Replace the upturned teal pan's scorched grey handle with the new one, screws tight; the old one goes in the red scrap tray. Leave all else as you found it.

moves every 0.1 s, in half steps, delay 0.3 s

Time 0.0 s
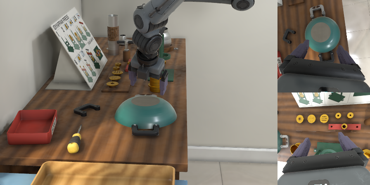C521 R502630733451587488488507599094e610580752 L507630606502586551591519463094e541522525

hold
R500496500 L500496500
R500488500e500488500 L500488500e500488500
R500476500e500474500 L500476500e500474502
R500464500e500464500 L498464500e500464502
R500456500e498460502 L500456500e500458498
R500450500e497458504 L500450500e503456496
R500454500e498460502 L500454500e502458498
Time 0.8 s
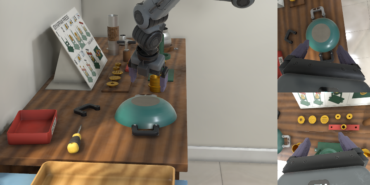C521 R502626733451587488488507599094e610577752 L507626606502586551591519464094e541519525

R500460500e498462500 L500460500e500462500
R500464500e500462498 L500466500e500464502
R498462500e500460498 L500464500e500462502
R500460500e500458500 L500460500e500458500
R500460500e500458500 L500458500e500458500
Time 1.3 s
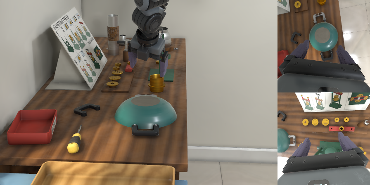C521 R502614733451587488488507599094e609566752 L507614606502586551591519463094e542507525

R500460500e500458500 L500460500e500458500
R500458500e500458500 L500458500e500458500
R500458500e500458500 L500458500e500458500
R500460500e500458500 L500458500e500458500
R500460500e500458500 L500458500e500458500
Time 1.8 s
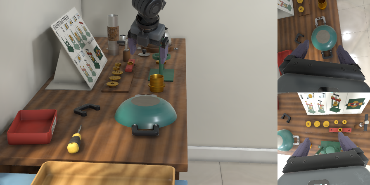C521 R502602733452587488488507599094e610554752 L507603606502586551591519463094e542496525

R500458500e500458500 L500458500e500458500
R500460500e500460500 L500462500e500460500
R500466500e502462498 L500468500e500464502
R500478500e503470496 L500478500e497474504
Re502484498 Le500486502
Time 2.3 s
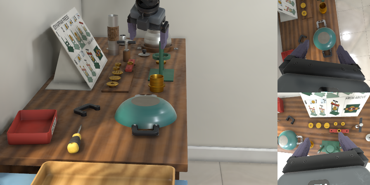C521 R502591733451587488488507599094e610543752 L507591606502586551591519464094e542484525

hold
hold
hold
hold
R500498500477540495500 L502498500500496498500
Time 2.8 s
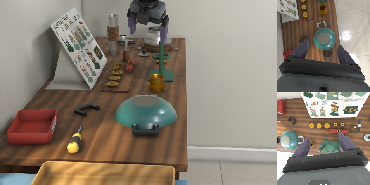C521 R502587733452587488488507599094e610536752 L507587606502586551591519463094e541478525

R500498500455580489500e500532451 L504498501501492494466
R500500498448594485500 L506500501500486488500
R500502498451588488500 L507500504501480484500
R501504494469556492500e498522459 L511500506502474480500
R506508483485524495460 L513502505503470478500
R505514466489514496460 L511500506503470476500
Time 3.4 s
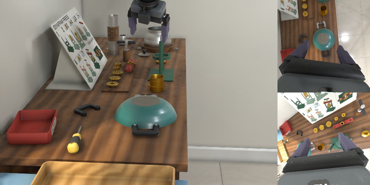C521 R502587732452587488536532588094e610541744 L507587606503586552594515469094e542479525

R508524451485516495460 L511500506501472476500
R509530437481520494460 L511500504501472476500
R512532431481524492460e513520446 L511500504501470476500
R513534429481524492470e514520442 L513500505501470476500
R513534429479524492500e515516446 L511498506501472476500
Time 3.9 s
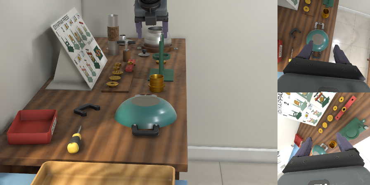C521 R503590726453587485563545563075e610546734 L510587608507584554600494496062e543482524

R513534429478526489500e515512448 L511500506501472476500
R513536425478526489500e517510446 L511500506499472477500
R513536425480526490500e517510448 L511500504499474477500
R513534427480524490500e516508452 L511500504499474475500
R513534427480524490500e514504454 L511500504499474475500
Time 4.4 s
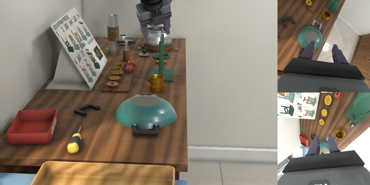C521 R507600706456587478579549536030e614551719 L513587610511581558593471523060e545484523

R514536423480526488500e514502454 L511500506499472475500
R513536425480526488500e511502455 L511500506499472475500
R513532429482524488500e509500457 L511500504499474475500
R512532431482524486500 L511500506497474475500
R513534429482524486500 L513500507497472473500
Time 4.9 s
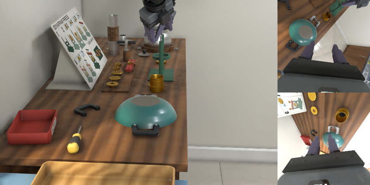C521 R510610685460587471590544506030e618553706 L517587611514579560575452546060e546487522

R513534427480526486500 L513500507497474473500
R513536425480526486500 L511500504497474475500
R513534425482524486500 L509500504497476477500
R513532429483524484500 L509500504498480479500
R513532429483524484500e490496469 L507500504499486484500
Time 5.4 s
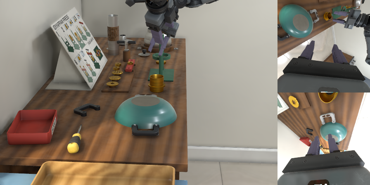C521 R514619665463586465593530477030e620552694 L520587613518576562546438563060e547490522

R512532431483524484500e486498487 L504500501498490489500
R511530439484522487500e484500499
R509526445488518487500e481500502 L500500502
R508518461492512490500e485502503
R504510478495508495500e491500502
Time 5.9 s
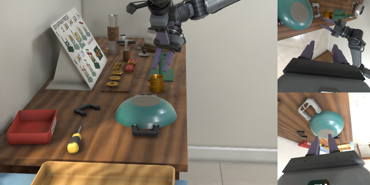C521 R517629645467585458587510452030e617551686 L522587614520574564523433571060e548491522

R504506493496504497500e495500503
hold
hold
hold
hold
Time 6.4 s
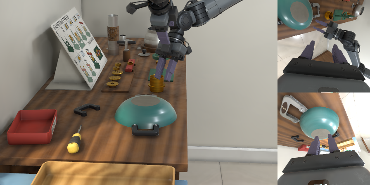C521 R519633636469584456582500442030e614551686 L522587614520574564523433571060e548491522

Re498502510
Re494504517
hold
hold
hold
B502499502
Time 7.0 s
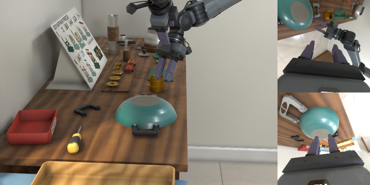C521 R519633636469584455582500442030e614552688 L522587614520574564523433571060e548492522

B509497509
B519494519
B530491530
B539489539
B546487546
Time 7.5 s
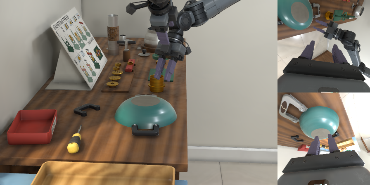C521 R518634635469584455582500443030e612552689 L521588613520574564522433571060e548492522

B553485552
B558484557
B562483562
B563483564
B564483563
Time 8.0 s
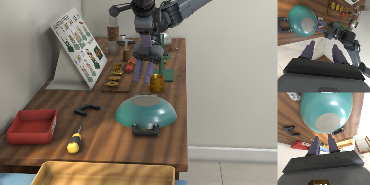C521 R498633627477584451590500457030e582552694 L505587606509574566511433574060e545492519

B562484561
B559484559
B554485555
B548486549
B541488541
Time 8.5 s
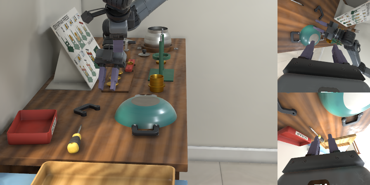C521 R469633608489584447598500480030e535552694 L481587589493574566493433574060e542492515

B532491532
B523493523
B513496513
hold
hold
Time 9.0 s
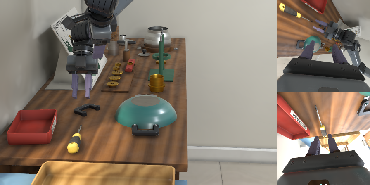C521 R452633590498584446600500497030e503552686 L467587573482574564480433572060e540492511

hold
hold
hold
hold
Re491502505
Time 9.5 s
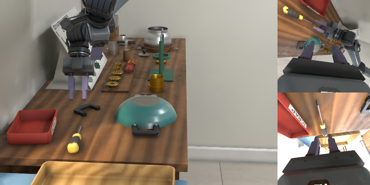C521 R451633587500584446600500500030e499552684 L466587571480574564478433571060e540492510

Re470504520
Re451504530
Re444502531
R500500500e441500528
Re439498525
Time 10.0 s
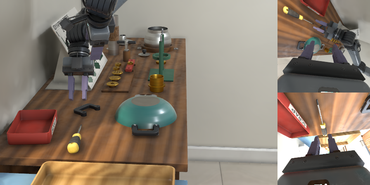C521 R451633587500584446600500500030e496552687 L466587571480574564478433571060e540492510

Re439494522
Re439490517
Re437486513
Re438484510
Re439482505
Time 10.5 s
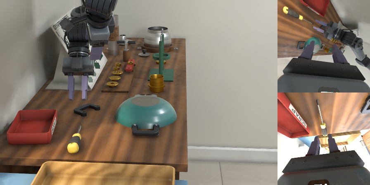C521 R451633587500584446600500499030e479552694 L466587571480574564478433571060e540492510

Re441480501
Re442478497
Re442474494
R500500500e444472490
Re448472486
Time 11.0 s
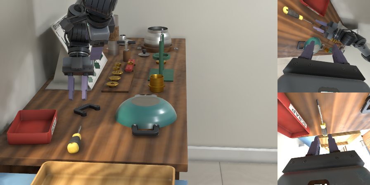C521 R451633587500584445600500499030e463547696 L466587571480574564478433571060e540492510

Re451470483
Re452468479
Re455466476
Re458466473
Re461464471
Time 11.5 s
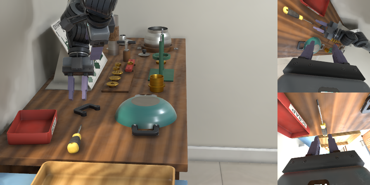C521 R451633587500584445600500499030e448540693 L466587571480574564478433571060e540492510

Re464464468
R499508499e481478471
R500518497e502496479
R500536494e520512478
R500552489e533522468
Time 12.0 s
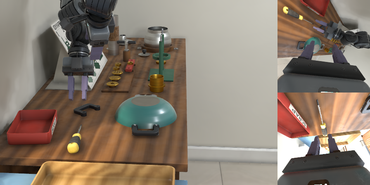C521 R451633587500584445600500499030e437530686 L466587571480574564478433571060e540492510

R499560487e543526462
R499560487e552524456
R499558487e556522452
R499556487
R499546490
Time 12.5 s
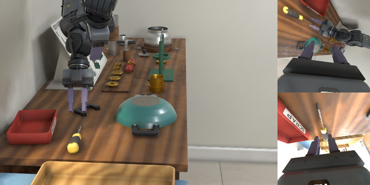C521 R450644585500584445600500500030e443533677 L466587571480574564478433571060e540492510

R500536494
R499528499
R499518499
R499508499
hold
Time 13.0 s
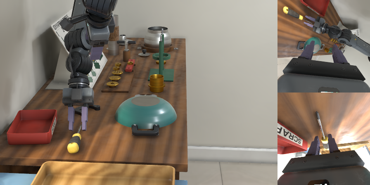C521 R450658582500584445600500500030e460538664 L466587571480574564478433571060e540492510

hold
R499500501500500500470
R500500500
hold
hold
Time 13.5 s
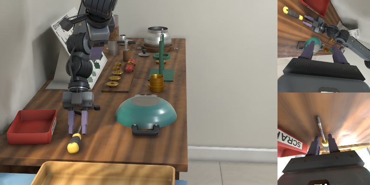C521 R450661582500584445600500500030e468539658 L466587571480574564478433571060e540492510

hold
hold
hold
hold
R500494500
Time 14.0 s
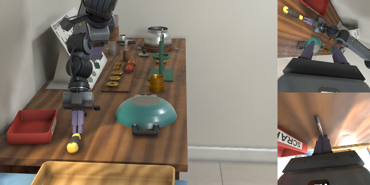C521 R450661582500584445600500500005e468539658 L466587571480574564478433571060e540492510

R500482500
R498464504493498498500
R503450506486494497500
R508448512477490497500e437490571
R512448510468488495500e454494565
R515450516463488493500
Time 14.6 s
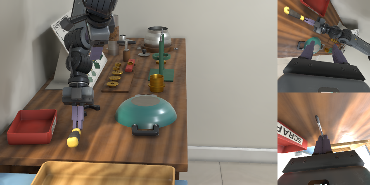C521 R450655582501582443600499501005e457538666 L466587571480574564478433571060e540492510

R514450517463488493500
R514450515463486493500
R514448515462486495500
R514448517463486496500
R512450519465486495500
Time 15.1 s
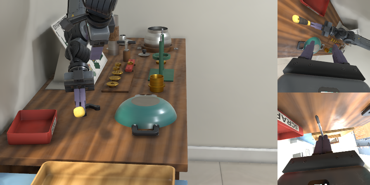C521 R453641586512562422599497512005e445537685 L466587571480574564478433571060e540492510

R512450516465488492500
R514454517466488493500
R511466514475492497500
R504478510484494498500
R501488504
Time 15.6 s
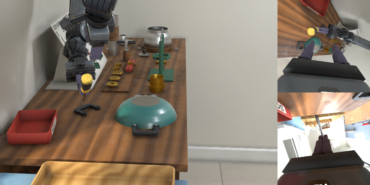C521 R457627591525532408597498526005e445538695 L466587571480574564478433571060e540492510

R500496500497500500500
hold
hold
hold
L497512503
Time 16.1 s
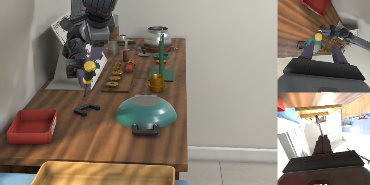C521 R458623593529522407596500529005e447539697 L466587571480574564478433571060e540492510

L496526507
L493542513
L491552514
L491552517
L491548520
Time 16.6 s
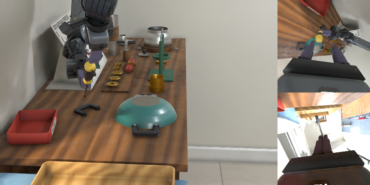C521 R458623593528522407596500529005e447539697 L465591572480574564478433571060e538493511

L491546525
L489544532
L491538531
L492532527
R500500500 L494522517
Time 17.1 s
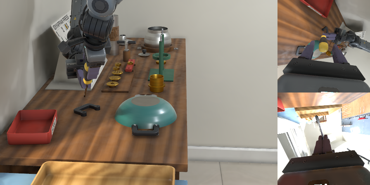C521 R458623593528522407596500529005e447539697 L463605578481574564478433571060e532502516

L497514511
hold
hold
L499498499500500500460
L499500499500500500460
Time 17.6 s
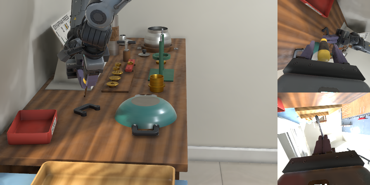C521 R458623593528522407596500529005e447539697 L461612584481574564478433571060e528508521

L500500500500500500460
L500500500500500500460
L500500500500500500460
L500500500500500500469
L500500500
hold
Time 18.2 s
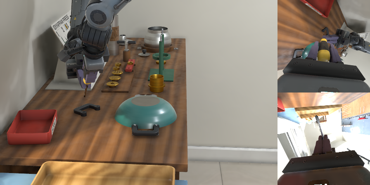C521 R458623593528522407596500529005e447539697 L461612584481574564478433571031e527508521

hold
R500500500500498500525
hold
R500500500500500500500
hold
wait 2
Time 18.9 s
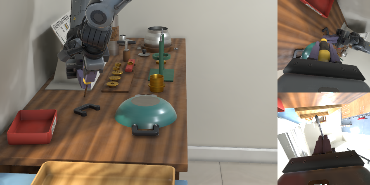C521 R458623593529522407596500530005e447539697 L461612584480574564478433571030e528508521

hold
hold
R498498507
R495496515
R495494532501500501540
R497494549504502502540e475480540
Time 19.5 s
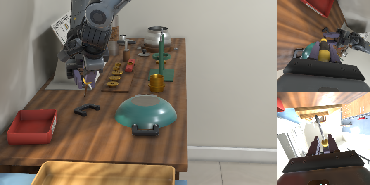C521 R458623593529522407596500529030e447539697 L461612584481574564478433571030e527508521

R508502567513506502540e472474552
R529512571521508502540
R549520572528510504540 L504500507499502499500
R558524572534510504540 L511498517496502498500
R560524575534512504530 L517494536490504498500
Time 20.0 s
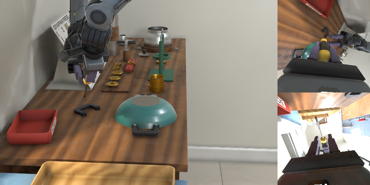C521 R458622604526527407596500527035e442535706 L461612584480574564478433571030e527508521

R559524574534512504500e503488541 L528492556484506498500
R563528575534512504500e506494533 L534490570480508497500
R559532574532510505500 L536490576477510497500
R560540575530510505500 L538488577477510497500e463502519
R560546575525508503500 L539490576479510498500e457504524
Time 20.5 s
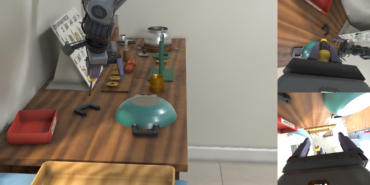C521 R473628624516555418599496516094e440529721 L465611591483579559480439577030e527507521

R562550574523508503500 L536490573479510498500
R559552574523508503500 L536488576479508495500
R562550574523508503500e542524507 L536488576479508495500
R558550572523508503500e544524503 L535490572480508497500
R549542561520508503500e540520504 L535490569479508498500
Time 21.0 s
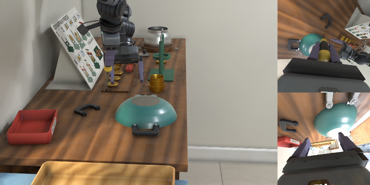C521 R490640645506575434600497506094e448533728 L475608612490590542486457589030e517509527

R534528542513506502500 L535488572477510497500
R518516525508502500500 L536486576477510497500
R505506511 L536486576477508497500
L536490573479508495500e440504629
L535490572479510495500e441486636
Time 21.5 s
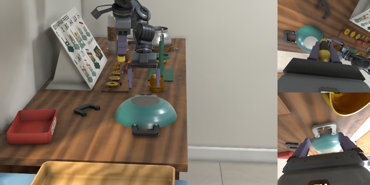C521 R504652662500586448600499499094e459539729 L485605632496597523493477597030e500515546

R499500499 L530496560482508498500e462490619
L520510542487504498500
L514518523493502498500
L505518509
L500512503
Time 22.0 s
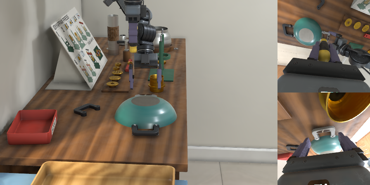C521 R505652664500587450600499499094e460539729 L494602652499600504500496600030e485515579

hold
hold
hold
hold
R500504497 L500508500
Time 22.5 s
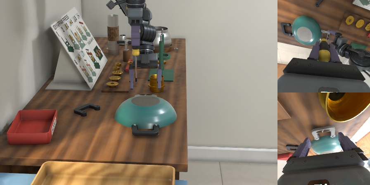C521 R505652663500587450600499499094e459539729 L496606655500600500501500600030e485517585

R500510494 L500518500
R502516493 L501528499
R500520494 L500538497
R500522492 L499544499
R500522489500500503500 L499544499e518524502
R500518492 L500532500500500500500e521526499
